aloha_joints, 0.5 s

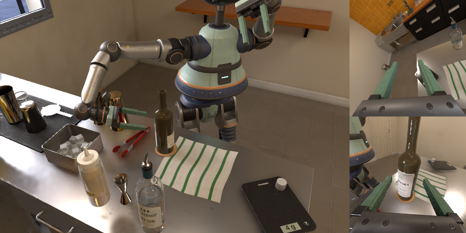R joints -15 105 -24 67 10 97 -123, 346 -456 159, 24 93 -27, 97 -25 1, 80. L joints 145 -17 -106 37 -72 64 3, 549 -146 531, 84 -27 -47, -52 -65 -56, 52. Torso joints 382. Camera 1181 -593 821, -75 24 -61, 32 95 -2
[2.524, -0.297, -1.851, 0.643, -1.257, 1.125, 0.048, 0.65, -0.270, 1.828, -0.422, 1.177, 0.171, 1.701, -2.151, 1.00, 0.382]

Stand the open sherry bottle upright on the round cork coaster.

done
